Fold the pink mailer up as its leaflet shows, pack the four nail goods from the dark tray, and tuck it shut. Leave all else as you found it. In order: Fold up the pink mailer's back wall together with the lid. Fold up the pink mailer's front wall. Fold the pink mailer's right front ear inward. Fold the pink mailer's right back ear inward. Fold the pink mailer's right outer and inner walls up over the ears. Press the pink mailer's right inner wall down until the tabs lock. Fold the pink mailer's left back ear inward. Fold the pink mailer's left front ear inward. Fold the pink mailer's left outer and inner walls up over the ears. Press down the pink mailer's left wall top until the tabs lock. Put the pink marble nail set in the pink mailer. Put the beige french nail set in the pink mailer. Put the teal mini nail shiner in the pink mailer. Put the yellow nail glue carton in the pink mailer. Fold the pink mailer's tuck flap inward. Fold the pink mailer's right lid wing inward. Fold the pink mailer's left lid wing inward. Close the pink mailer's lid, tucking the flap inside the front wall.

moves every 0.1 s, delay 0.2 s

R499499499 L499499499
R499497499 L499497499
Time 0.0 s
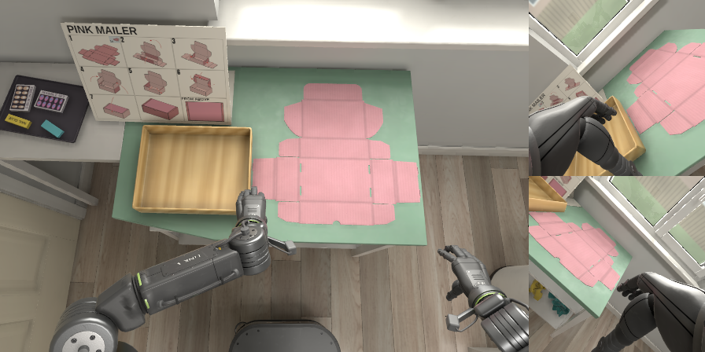C574 R600713254500600500500500600080t513490603i518589604m503590605r489590602l476588586e632651164 L496714288500600500500500400081t513510603i518411604m503410605r489410602l476412586e429658230

R499491499e500492501 L499491499e500492501
R500483499e500483501 L499483499e500484501
R500473499e500475501 L500473499e500475500
R500466498e500471499 L500466499e500471500
R499464498e500470500 L500465499e501469499
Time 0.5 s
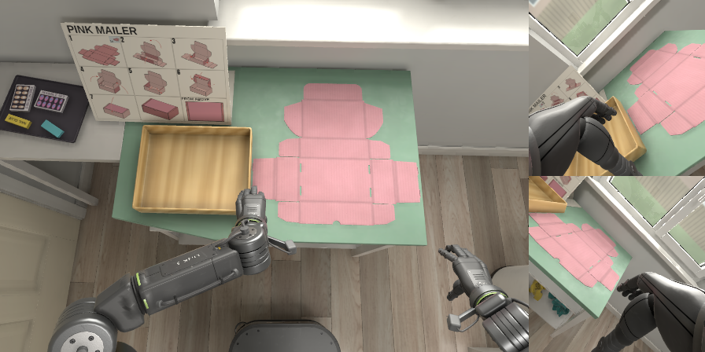C574 R600710254500600500500500600080t513490603i518589604m503590605r489590602l476588586e632647164 L496711288500600500500500400081t513510603i518411604m503410605r489410602l476412586e429654230

R499467499e500470500 L499467499e500470500
R499469499e500471501 L499469499e500471500
R499471499e500471502 L499472499e500472500
R499471499e500471501 L499471499e500472500
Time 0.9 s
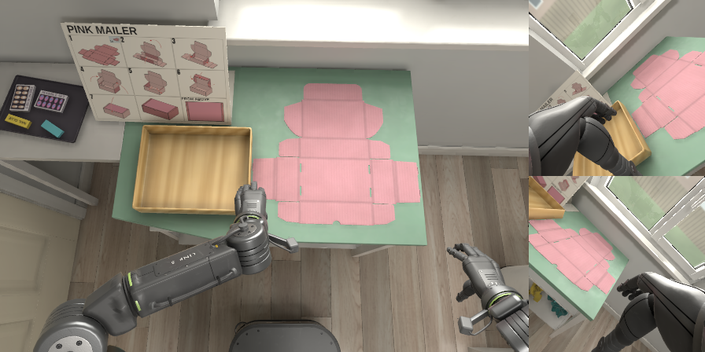C574 R600699254500600500500500600080t513490603i518589604m503590605r489590602l476588586e632638164 L496701288500600500500500400081t513510603i518411604m503410605r489410602l476412586e429645230

R499471499e500471501 L499472499e500472500
R500473499e500472502 L499473499e500473501
R500478499e501473503 L499479499e500475502
L499487499
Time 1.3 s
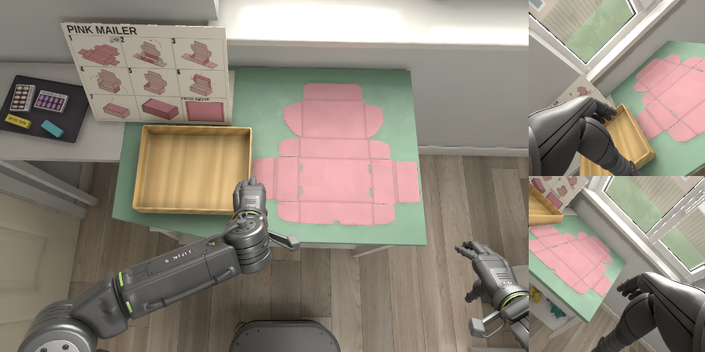C574 R600691254500600500500500600080t513490603i518589604m503590605r489590602l476588586e632629164 L496692288500600500500500400081t513510603i518411604m503410605r489410602l476412586e429636230

R499494499
hold
hold
hold
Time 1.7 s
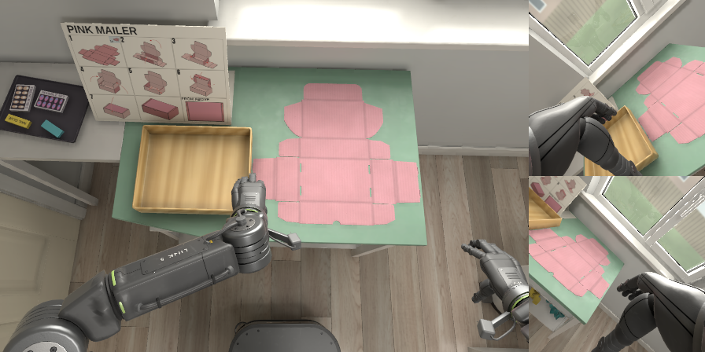C574 R600687254500600500500500600080t513490603i518589604m503590605r489590602l476588586e632625164 L496688288500600500500500400081t513510603i518411604m503410605r489410602l476412586e429632230

Rt501500500i500501500
Rt517510502i501506498m500503500r500501500
Rt542535496i502514493m500511497r499507497l499502499
Rt549560481i504526483m500527491r498513494l496507495
Rt529575465i504524482m500532484r497525485l493511491
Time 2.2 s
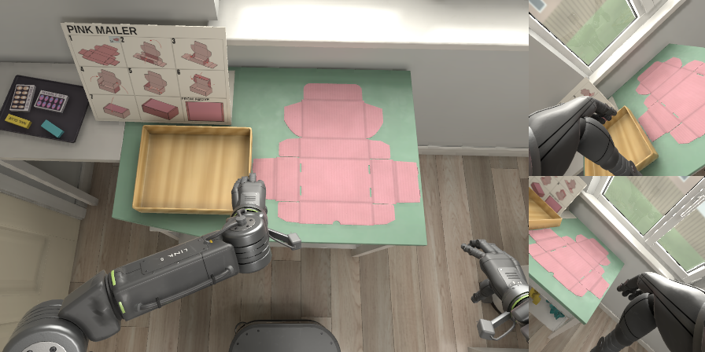C574 R600686254500600500500500600080t522494605i518592603m503591605r489591602l476588586e632625164 L496688288500600500500500400081t513510603i518411604m503410605r489410602l476412586e429632230

Rt496567462m500522488r497521487l492512489
Rt482542475m500511491r498516487
Rt485518490m501505495
Rt492503500i500497503m501493505r499501498
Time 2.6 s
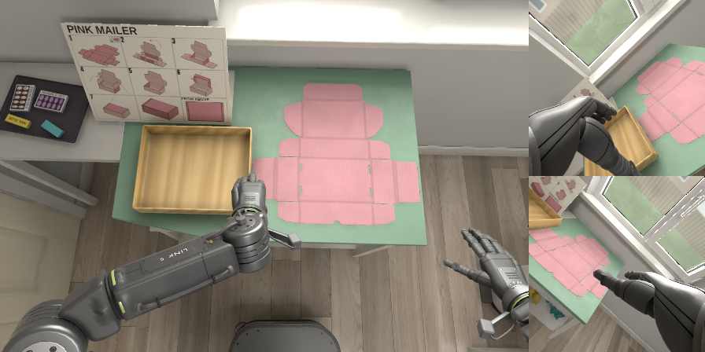C574 R600686254500600500500500600032t560576569i522618585m503624591r486616588l469598578e632625164 L496688289500600500500500400081t513510603i518411604m503410605r489410602l476412586e429632230

Rt494494509i501488510m500451518r501479514l500491507
Rt490488513i502479515m500415496r504433512l506457514
Rt484484513i502483511m501421460r506415479l513433493
Rt483486508i501489506m499457449r505438454l513443467
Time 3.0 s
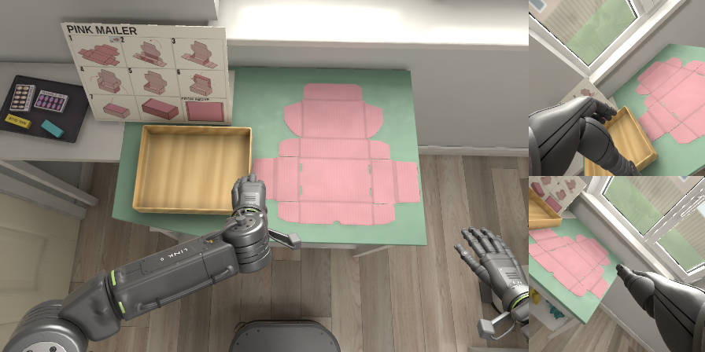C574 R600686254500600500500500600009t546582569i523611591m504596605r486607593l468596579e632625164 L496688289500600500500500400081t513510603i518411604m503410605r489410602l476412586e429632230

Rt488493502i500493504r502476457l511474460
Rt495496501i500494503l504496476
Ri500496502m500500497l501500492
Rt500498500r500501496l500500497
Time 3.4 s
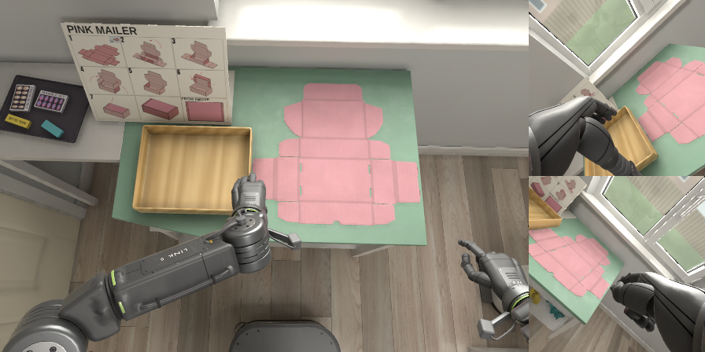C574 R600686254500600500500500600000t528567579i524595601m505534556r492531555l482531551e632625164 L496688289500600500500500400081t513510603i518411604m503410605r489410602l476412586e429632230

R499500500
R499503502501498500500e506507504
R500507505502496500500r500500499e511516507
R500512509503494500500e518526511
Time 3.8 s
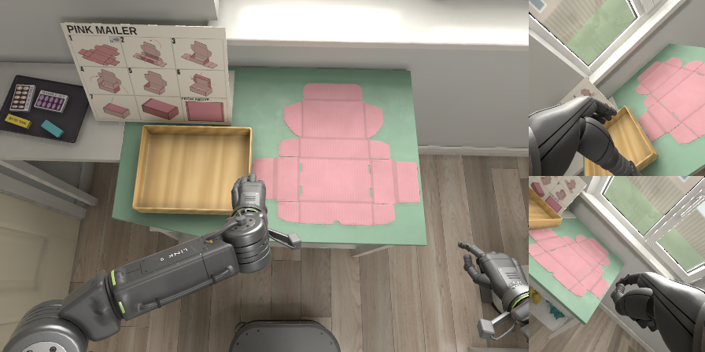C574 R600687254500600500500500600000t528566579i524592602m505534554r492532550l481531546e632625165 L496688288500600500500500400081t513510603i518411604m503410605r489410602l476412586e429632230

R499517513504492500500e522536515
R497522518506490500500e526547520
R495527522508489500500e527559523
R493532526509488500500e526570526
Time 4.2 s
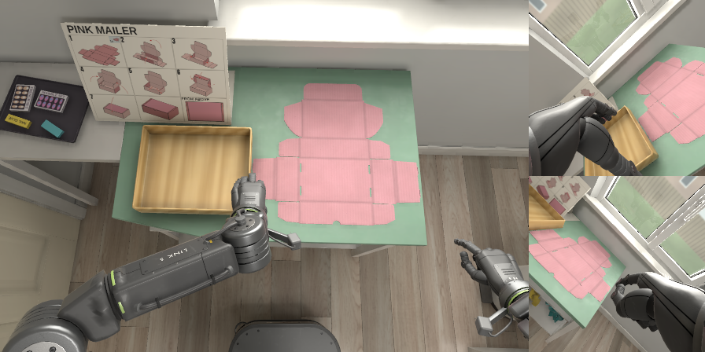C574 R600690257500600503494497600000t528565579i524592602m505534554r492532550l481531546e639634169 L496688288500600500500500400081t513510603i518411604m503410605r489410602l476412586e429632230

R489537528511488500500e521581529
R485540530512489500500e515589530
R479543532514491501500e506598530
R473544533514493501500e497604528
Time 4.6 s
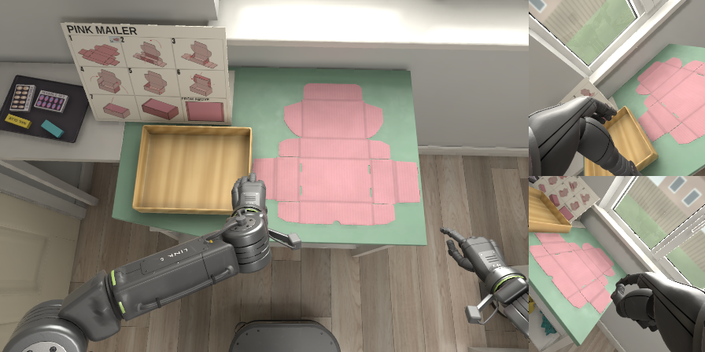C574 R598700266499599512481488597000t528565579i524592602m505534554r492532550l481531546e646657177 L496688289500600500500500400081t513510603i518411604m503410605r489410602l476412586e429632230

R468545532515495501500e484608527
R463544530515497501500e471608525
R458542528514499501500e459605522
R455540525513502502500e448599518
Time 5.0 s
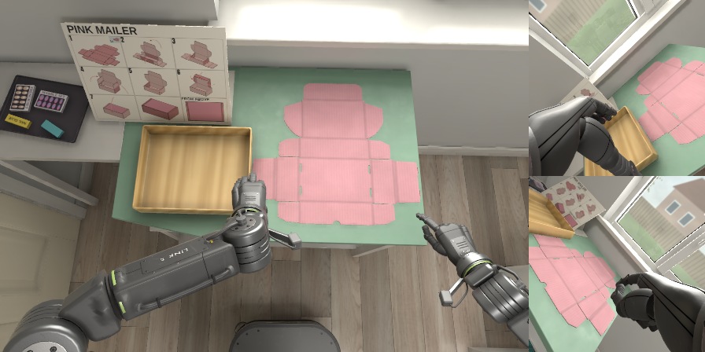C574 R591714277496597526473474593000t528565579i524592602m505534554r492532550l481531546e643689185 L496688289500600500500500400081t513510603i518411604m503410605r489410602l476412586e429632230

R452535521511503502500e439591514
R451531517510505502500e433581510
R452525513508506502500e430570507
R454520510507507502500e431558504
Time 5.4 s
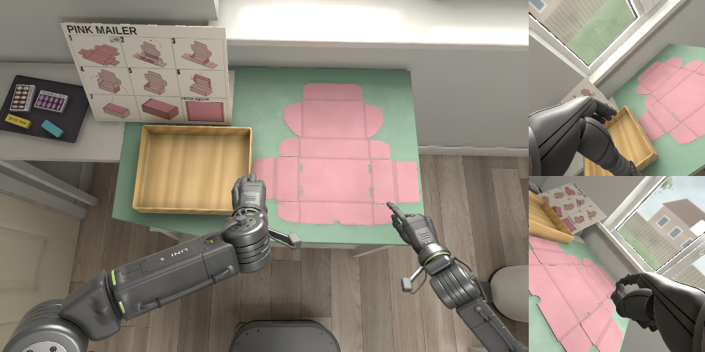C574 R578726286495592538475462589000t528565579i524592602m505534554r492532550l481531546e627718191 L496688289500600500500500400081t513510603i518411604m503410605r489410602l476412586e429631230

R458516507505507501500e433547502
R462512505504506501500e439537501
R468508503503505501500e447528500
R474505502502505501500e457520499
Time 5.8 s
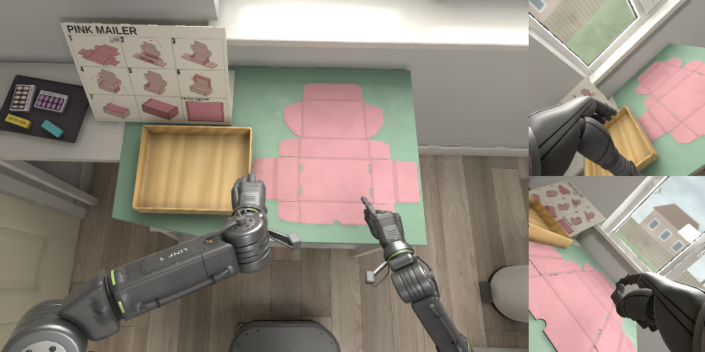C574 R564733290496589544482456588000t528565579i524592602m505534554r492532550l481531546e607734192 L496688289500600500500500400081t513510603i518411604m503410605r489410602l476412586e429631230

R482503500e468514499
R489501499
R494501499
hold
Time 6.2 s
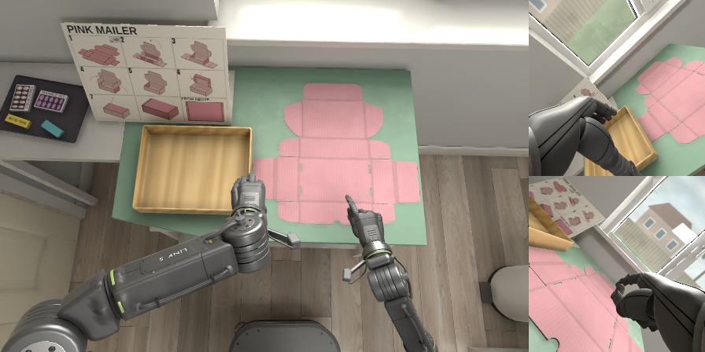C574 R556735291497589546486454588000t528565579i524592602m505534554r492532550l481531546e595740191 L496688289500600500500500400081t513510603i518411604m503410605r489410602l476412586e429631230

hold
R500499499
hold
hold
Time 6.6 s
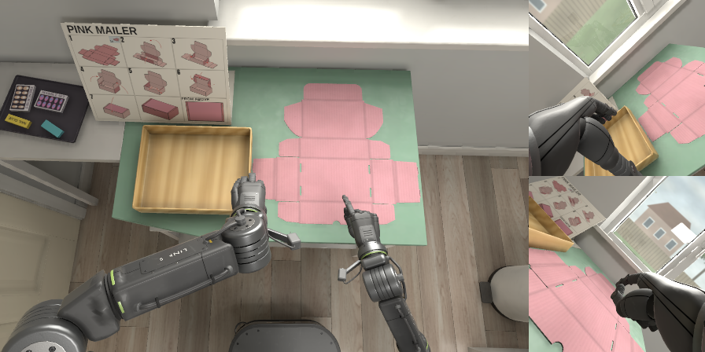C574 R555735291497589546487454588000t528565579i524592602m505534554r492532550l481531546e594740191 L496688289500600500500500400081t513510603i518411604m503410605r489410602l476412586e429631230

hold
hold
hold
R500499498
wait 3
R500499499
B503495500
B508484499
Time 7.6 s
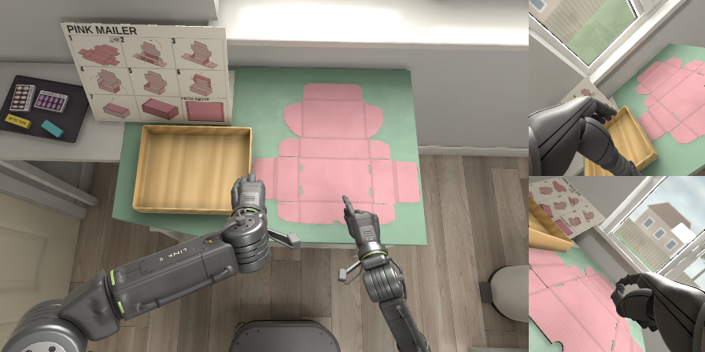C574 R555735290497589546487454588000t528565579i524592602m505534554r492532550l481531546e594740191 L496688289500600500500500400081t513510603i518411604m503410605r489410602l476412586e429631230

B515470497
L506500501 B520458496
B525449495
B527444495
